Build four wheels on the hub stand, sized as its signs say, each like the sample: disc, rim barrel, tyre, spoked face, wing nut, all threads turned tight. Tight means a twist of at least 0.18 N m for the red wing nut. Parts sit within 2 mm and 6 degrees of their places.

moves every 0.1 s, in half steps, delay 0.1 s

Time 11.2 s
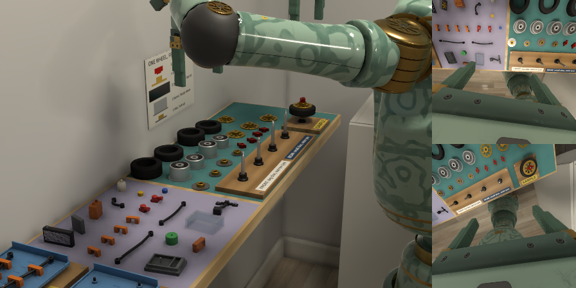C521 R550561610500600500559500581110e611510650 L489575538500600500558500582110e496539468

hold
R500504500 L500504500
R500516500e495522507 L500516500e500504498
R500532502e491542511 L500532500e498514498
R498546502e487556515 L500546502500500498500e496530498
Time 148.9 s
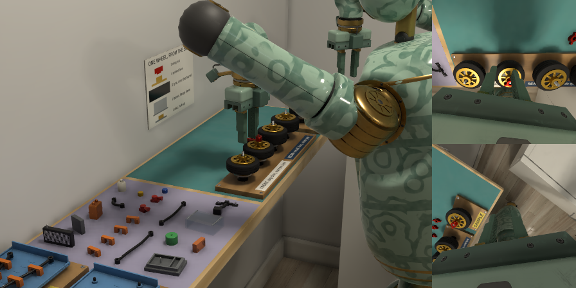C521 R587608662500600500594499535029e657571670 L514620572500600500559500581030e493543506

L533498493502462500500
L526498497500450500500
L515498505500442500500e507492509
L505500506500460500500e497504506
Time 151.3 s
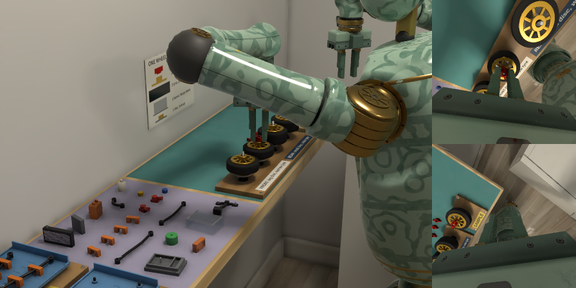C521 R587608662500600500594500535029e657571670 L520620572500600499598500482014e487556508

hold
hold
hold
hold
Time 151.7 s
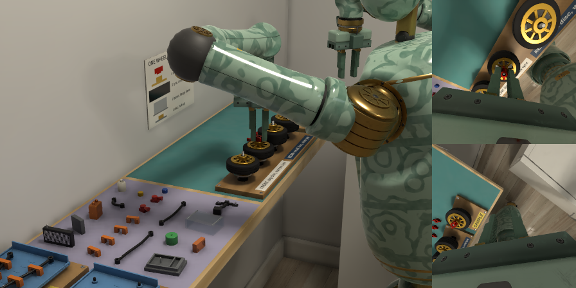C521 R587608662500600500594499535029e657571670 L520620572500600499600500492014e487555508

L502498500500500500521
hold
hold
L500500498
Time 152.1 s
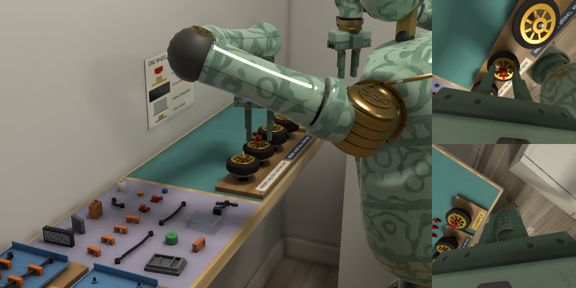C521 R587608662500600500594500535029e657571670 L520620572500600499600500492035e487555508

L500494500
L500480502
L502466516500496500500
L504458540500488500500
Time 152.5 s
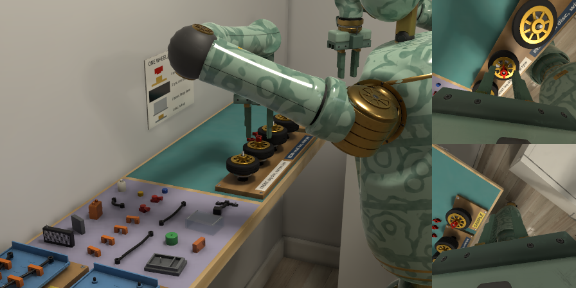C521 R587608662500600500594499535029e657571670 L520617573500600499600500492035e488554508

L507464568500472500489
L508484594500450500500
L509504608500432500500
L509518612500418500500
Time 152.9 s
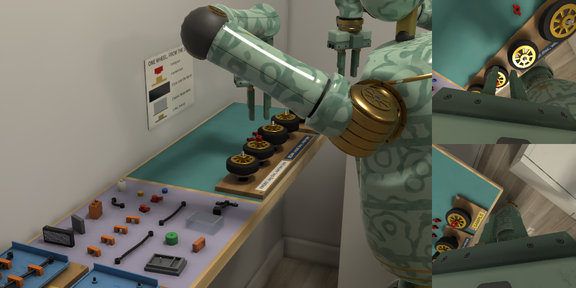C521 R587608662501600500594499535029e657571670 L521612589500600499598500519024e493548519

L509526612502410500500
L509530612502408500500
L507534608502416500500e552526591
L506540598500430502500e543550586
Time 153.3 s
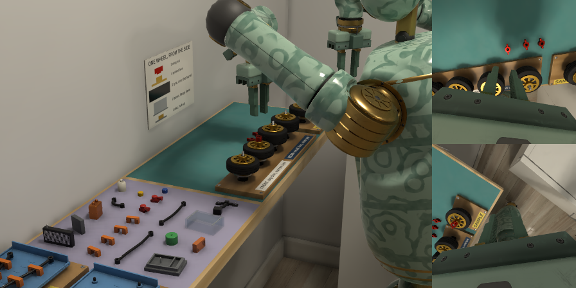C521 R587608662501600500594499535029e657571670 L522618612501600499568500573024e504547540

Re502500500 L504540576502450502500e529558565
L503534546502472502500e512550539
L500524522502488500500e504530518
L501514508
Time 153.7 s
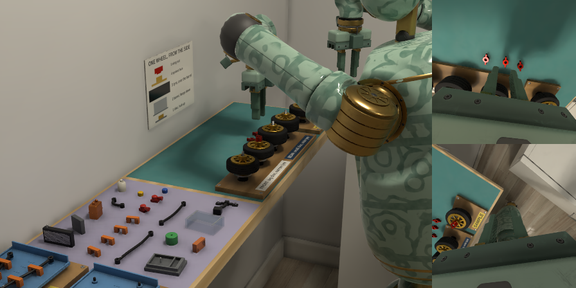C521 R587608662500600500594499535029e657571670 L523625626500600499543501590024e510557554

L500504502
hold
hold
L500510498
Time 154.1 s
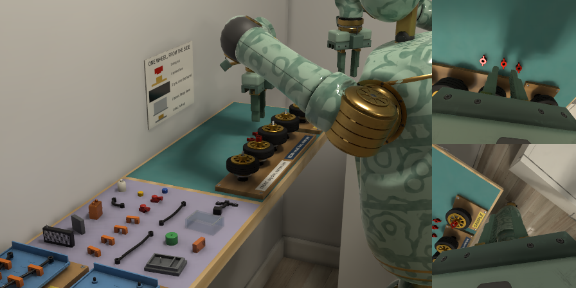C521 R587608662500600500594500535029e657571670 L523626626500600500542500591024e511558555

L498522498
L498538498
L498548500
L500542500
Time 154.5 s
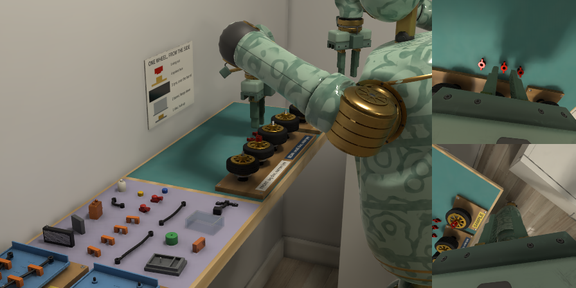C521 R587608662500600500594500535029e657571670 L523632626501600500543500590024e510561556

L500526500
L500512498
hold
hold
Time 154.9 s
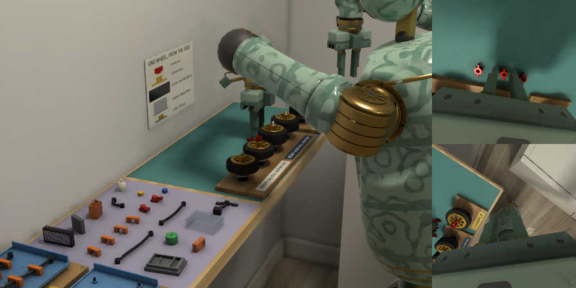C521 R587608662500600500594500535029e657571670 L523637626501600500543500590024e509564557

L500498500500500502485
hold
hold
hold
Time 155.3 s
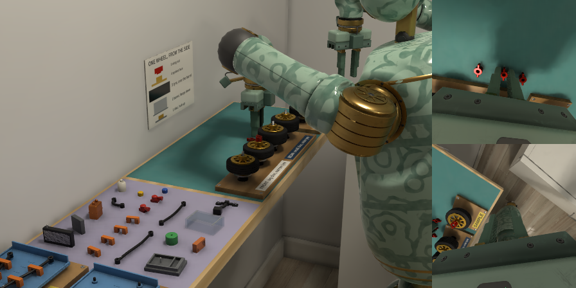C521 R587608662500600500594500535029e657571670 L523637626500600500543500590014e509564557

L502498498500500500494
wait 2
L500500500
hold
L500498500
L500488498
L502474498
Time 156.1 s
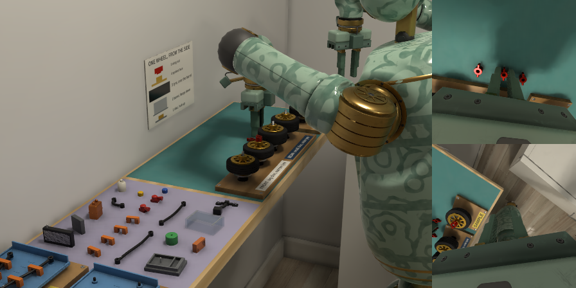C521 R587608662500600500594500535029e657571670 L523637626500600500543500590014e509564556

L502454498502506500500
L506434495500518500500
L511414493500544500500
L521410486500570500500
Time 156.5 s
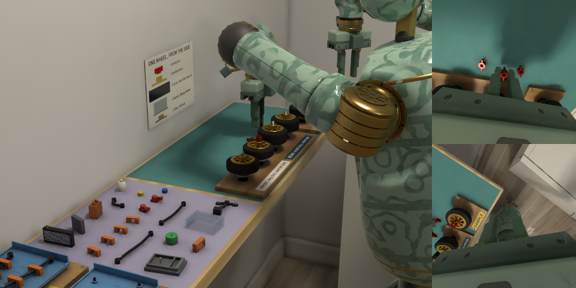C521 R587608662500600500594500535029e657571670 L523628626500600500548500588014e509560555

L534422474500590500500
L549444465500596500500
L558470460500586500500
L560490460500572500500
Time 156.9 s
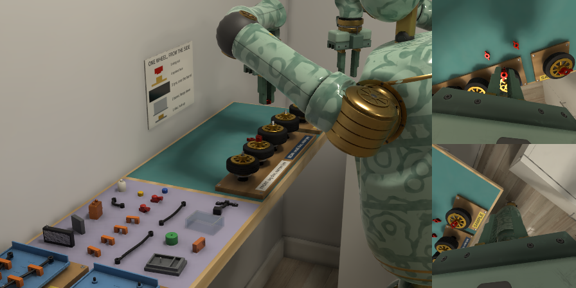C521 R587608662500600500594500535029e657571670 L530613621500600500588500547014e508555551

L545502469500544500500
L530506479498520498500
L515504490
L506502495
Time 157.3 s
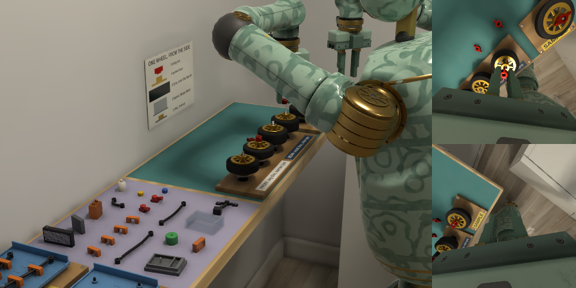C521 R587608662500600500594500535029e657571670 L540612615500600500599500513014e506555550

hold
hold
L500504502
L500510502
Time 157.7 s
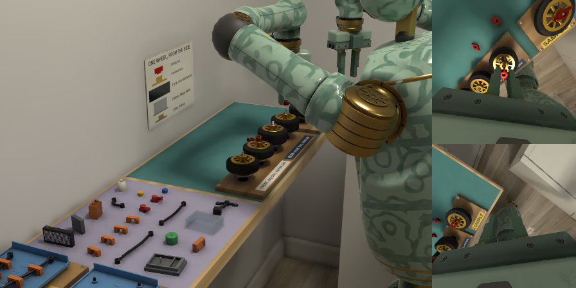C521 R587608662500600500594500535029e657571670 L540612615500600500599500513014e506555550

L500516502
L500520502
L500518500
L500512500
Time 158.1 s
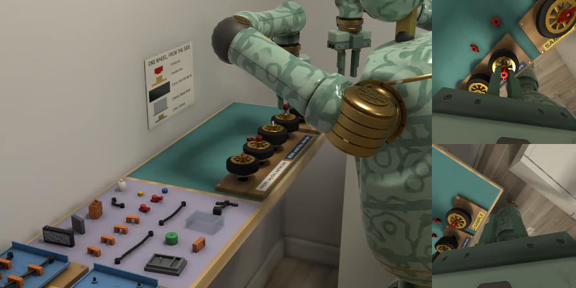C521 R587608662500600500594500535029e657571670 L540616615500600499599500513014e506557551

hold
L500500500502500502504
hold
hold
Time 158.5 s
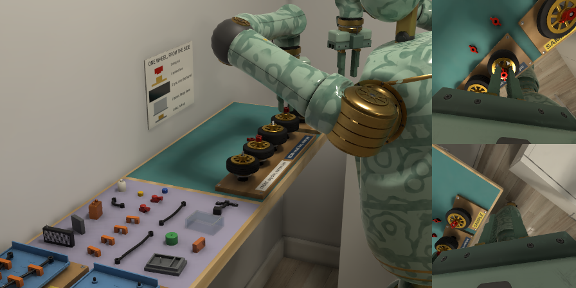C521 R587608662500600500594500535029e657571670 L540617615500600500599500513013e506558551

L500500500500500500500
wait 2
L498500500500550500500
L498500500500598500500
L498500500502620500500
